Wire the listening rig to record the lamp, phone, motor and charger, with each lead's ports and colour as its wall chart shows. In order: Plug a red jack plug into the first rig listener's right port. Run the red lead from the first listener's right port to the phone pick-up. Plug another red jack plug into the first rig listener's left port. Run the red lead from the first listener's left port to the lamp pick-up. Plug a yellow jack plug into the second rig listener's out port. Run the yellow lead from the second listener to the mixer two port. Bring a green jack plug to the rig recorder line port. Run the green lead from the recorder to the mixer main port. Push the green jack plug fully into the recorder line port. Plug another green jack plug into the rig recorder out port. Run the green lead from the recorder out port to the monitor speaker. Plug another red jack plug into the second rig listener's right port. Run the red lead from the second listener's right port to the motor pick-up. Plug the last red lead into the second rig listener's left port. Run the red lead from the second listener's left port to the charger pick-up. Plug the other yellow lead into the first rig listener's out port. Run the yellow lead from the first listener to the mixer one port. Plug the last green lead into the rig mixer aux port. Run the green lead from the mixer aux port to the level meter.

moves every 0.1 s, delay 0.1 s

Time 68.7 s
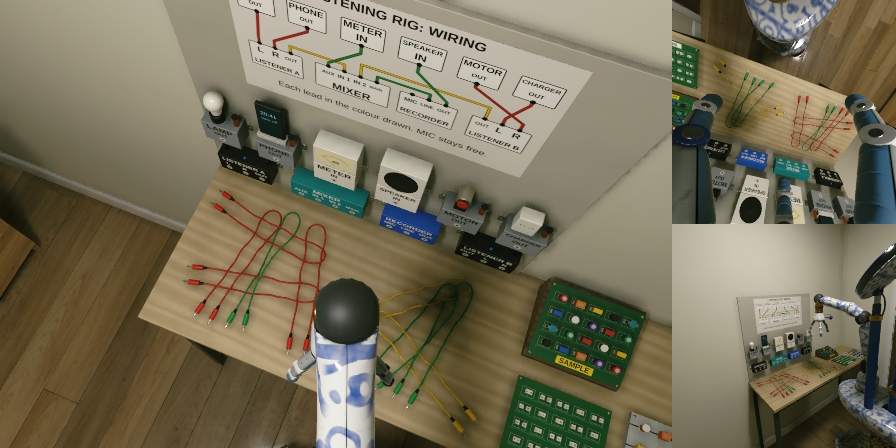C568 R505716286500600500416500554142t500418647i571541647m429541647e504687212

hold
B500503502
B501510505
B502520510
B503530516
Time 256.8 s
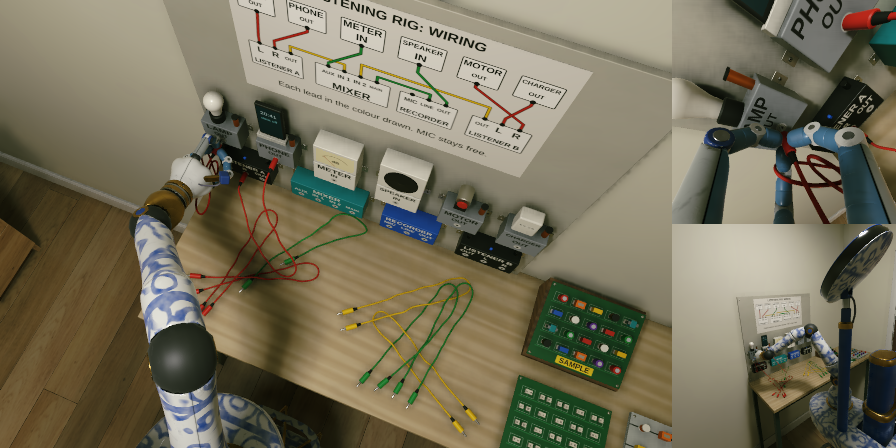C568 R442761400537536586486593467008t500489633i511506633m489506633e449700281

R503502504
hold
R503500505
Ri489498496
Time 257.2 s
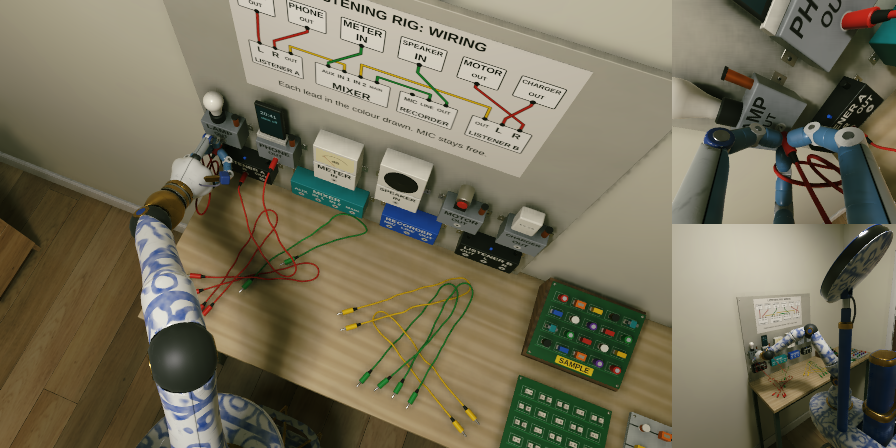C568 R442762400537536586486593467008t500489633i511506633m489506633e449700281

Rm511496494
Rm511497494
Ri488497494m512497494
R501499501
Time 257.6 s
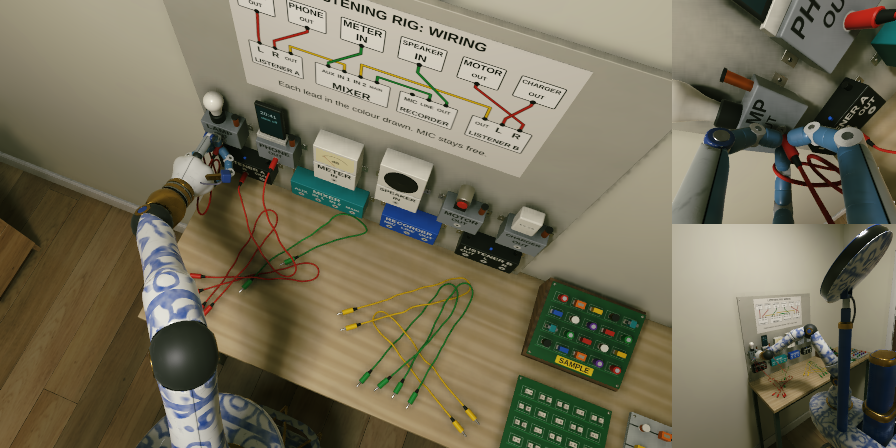C568 R443762401537536586486593467008t500489633i511507634m489505633e449701282

Ri488497493m512498493
hold
hold
R500500498i487497492
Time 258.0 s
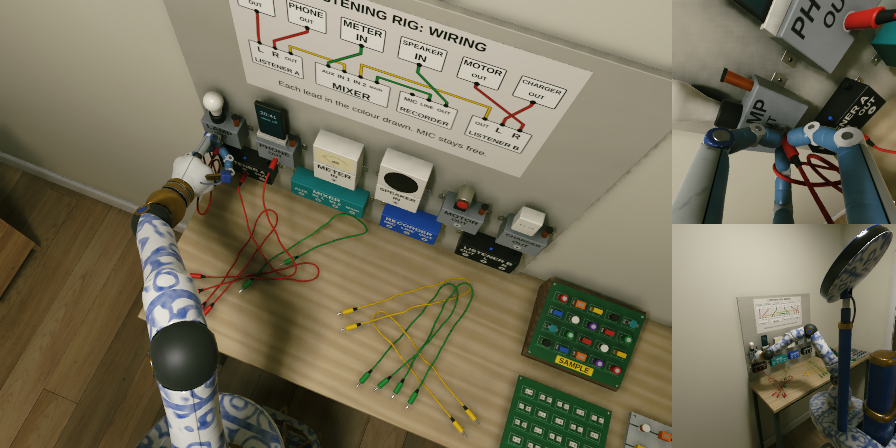C568 R443762401537536586486593467008t500489633i511506634m489505633e449701282

R498500494m513498493
R496500491i487497491m513498492
R495500489m513499492
R497500492
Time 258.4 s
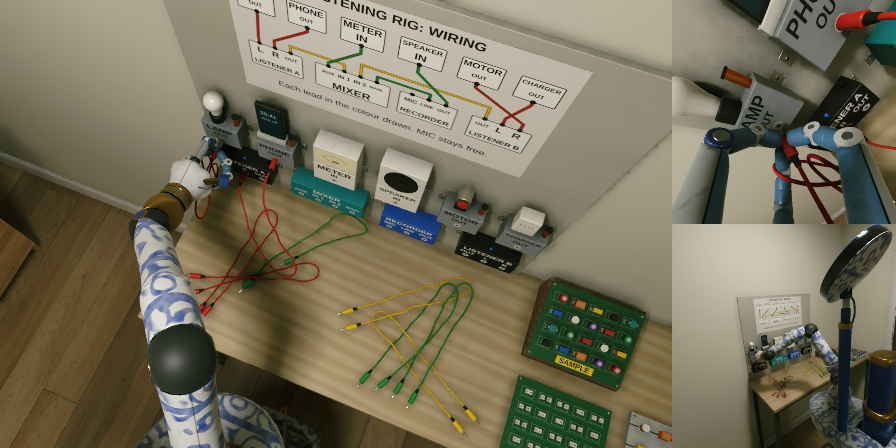C568 R442762398537535586486594468007t500489633i511506634m489505633e449700280

Ri486497491
Rm513499492
Rt500500499i486497490
R500500499500500501500t500501499i489497493m510499494
R501506490499502502500t500504497i491497494m508498495
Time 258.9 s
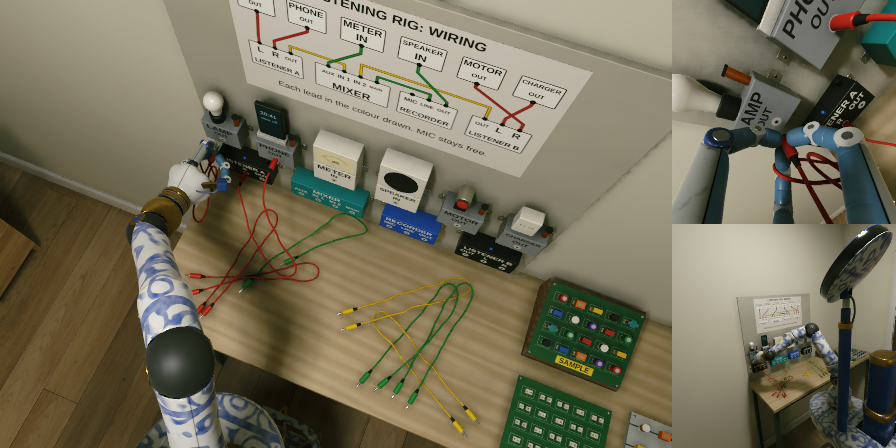C568 R441762397537535586486593468007t500489633i511506633m489505633e448699279

R504514478498504502500t500507495i489494492m511495492
R505521467496506503500t500510494i485493489m515494489
R507525461494509505500
R508527457492512507500
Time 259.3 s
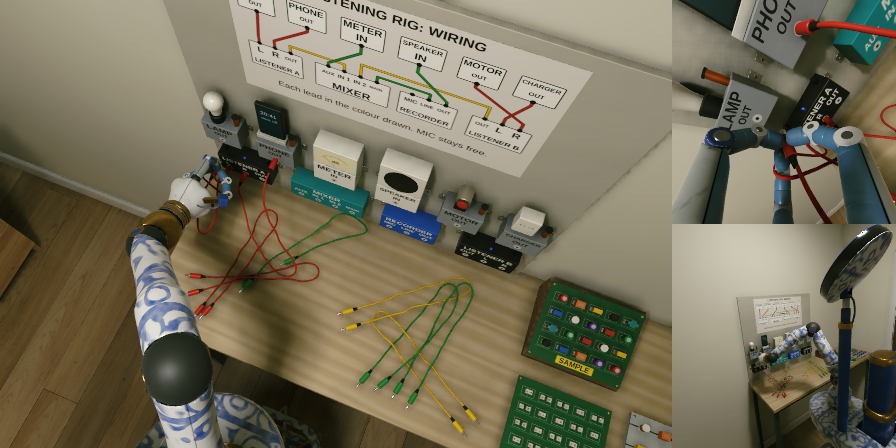C568 R443768388540539583481592466006t500491631i511505633m489504633e448697276

R508528457491513508500m515493489
R508529456491515509500
R508528457490516509500
R508528457489516509500
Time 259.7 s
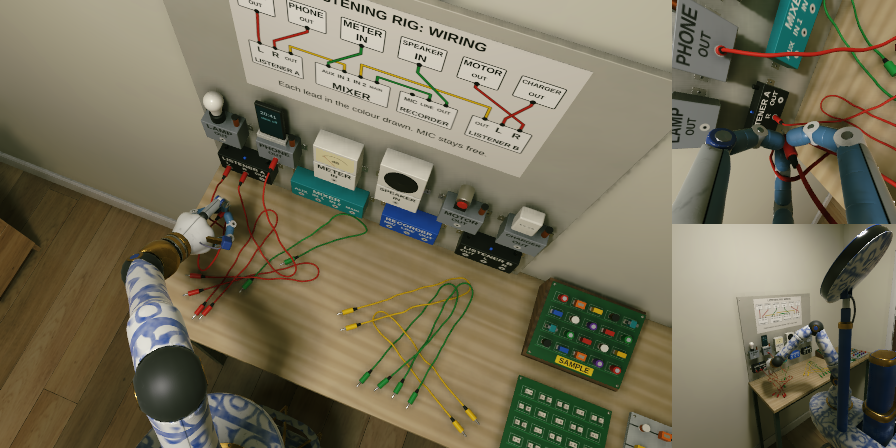C568 R446780368549553569463585461006t500492632i511505633m489505633e447694271

R509528456489516510500
R508528456490516510500
R508527455490515509500
R508528456490514509500
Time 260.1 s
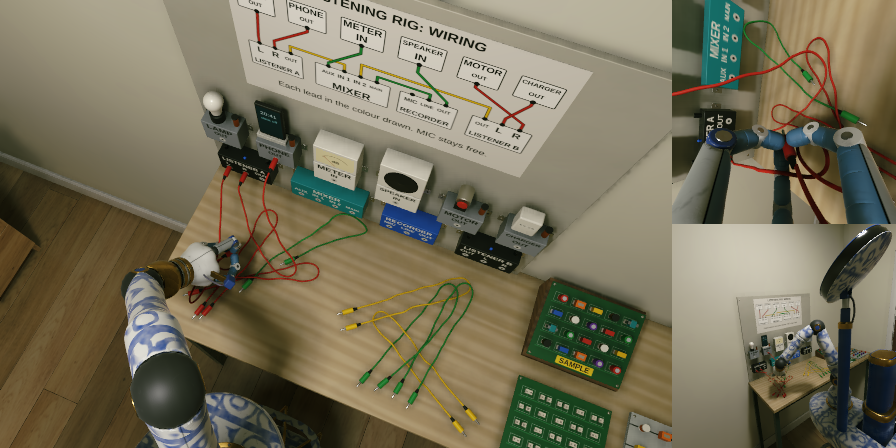C568 R450793349554569548443572462006t500492632i511506633m488504634e447693269

R508530457491514508500
R508528462492511507500
R506527468493508506500
R504525478495506504500
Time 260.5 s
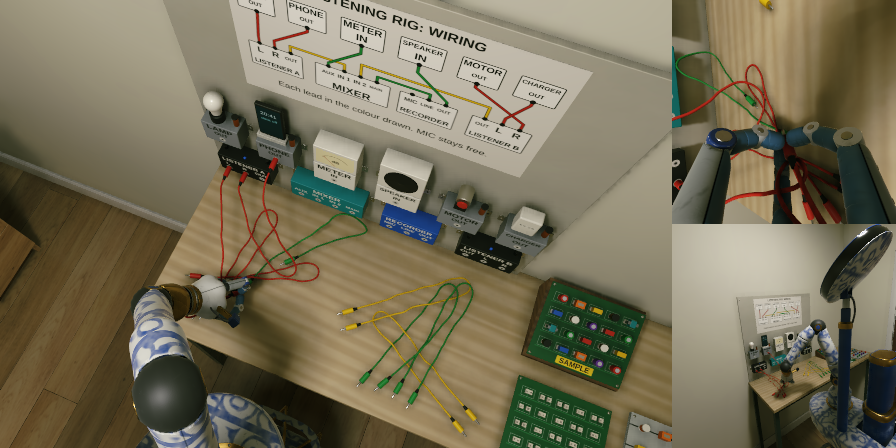C568 R453806330553580529428560466006t500492632i511506633m488504634e448693268

R503523488497504502500e506508517
R506519497498502501500
R511514503
R512510505
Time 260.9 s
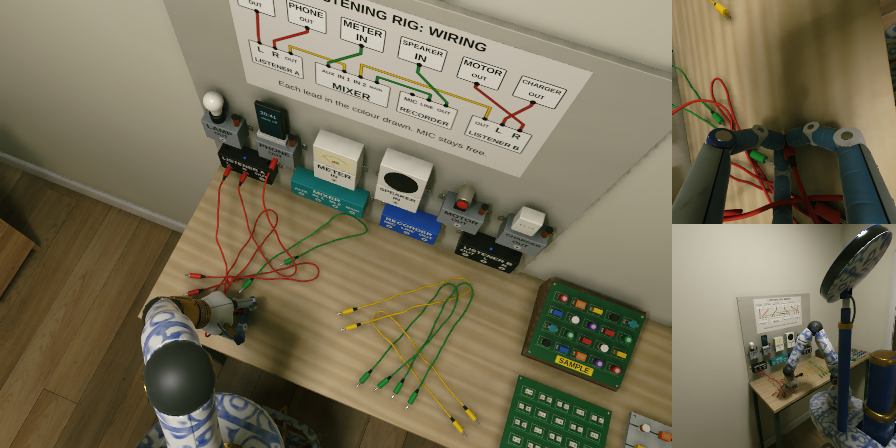C568 R455816324551583521423556468006t500492632i511506633m488504634e450696274

R510506504
R506504502
R503503501
hold
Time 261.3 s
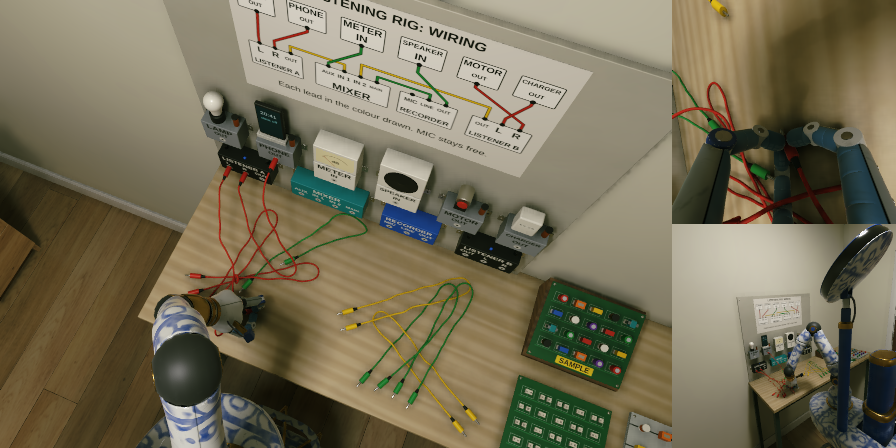C568 R459819325551583521423556468005t500493630i511506634m488504634e452698277

hold
hold
Rt500502498i490494491m512496491
Rt500494501i499500496m502501496
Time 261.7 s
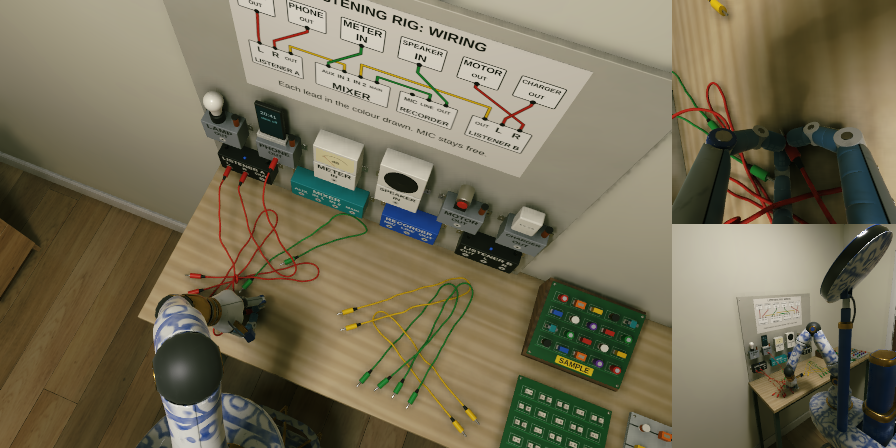C568 R459819325551583521423556468005t500493630i511506634m488504634e452698277

Rt500487503i506504498m495506498
Rt500486504i507506500m493507500
Rt500491502i507506501m493507501
Ri504502501m495505501
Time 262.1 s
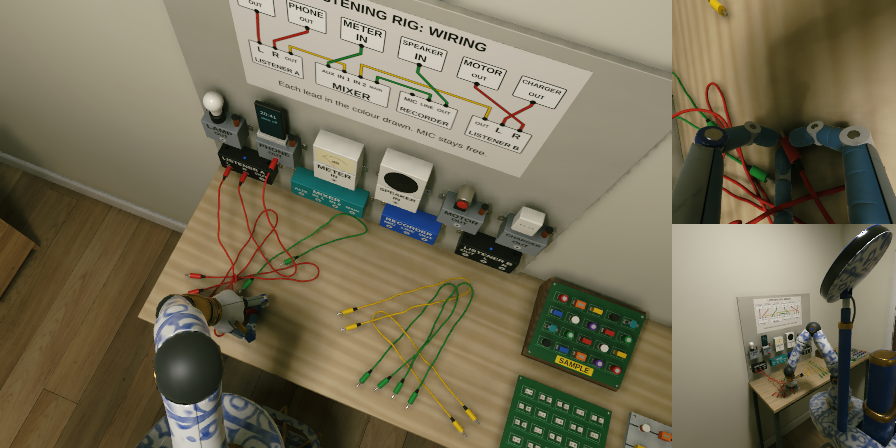C568 R459820325551583521423555468019t500482632i515509632m485508632e452698277

Rm497503500
hold
Rt500501500
hold
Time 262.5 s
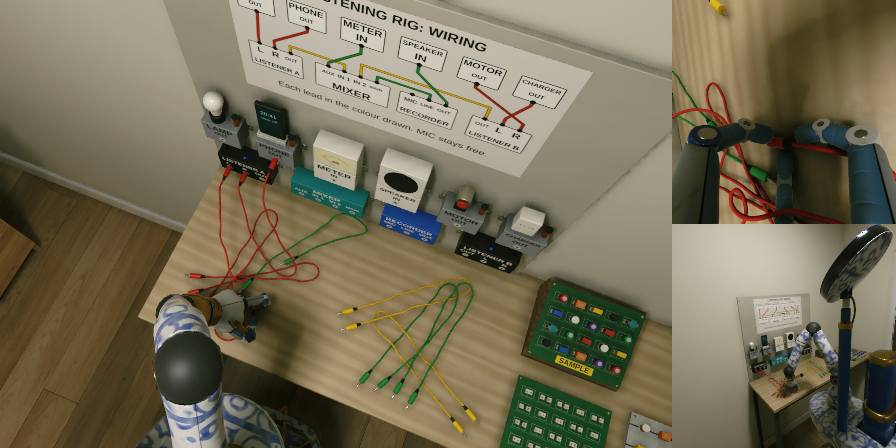C568 R459819325551583521423555468028t500479633i519511633m480512632e452698277

Rm500500501
Ri499500500m501499501
hold
Rm501499500
Rm501499500
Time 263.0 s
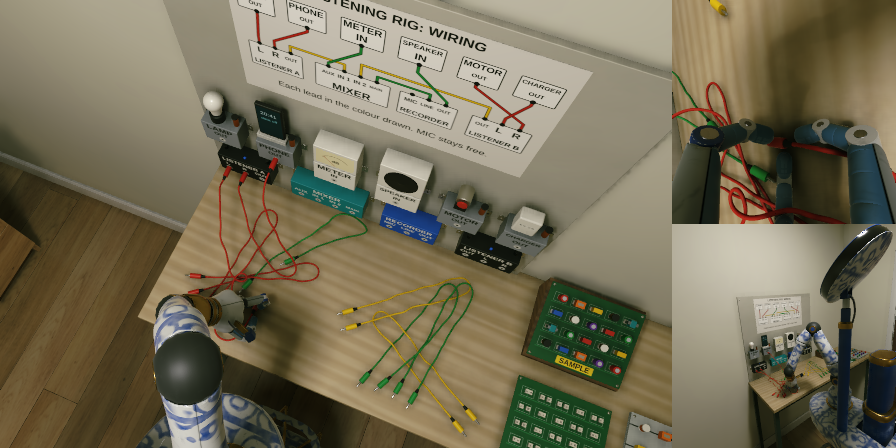C568 R459819325551583521423555468027t500479633i518511633m481512633e452698277

R500495500m501499500
R500489500
R501478499
R501468500
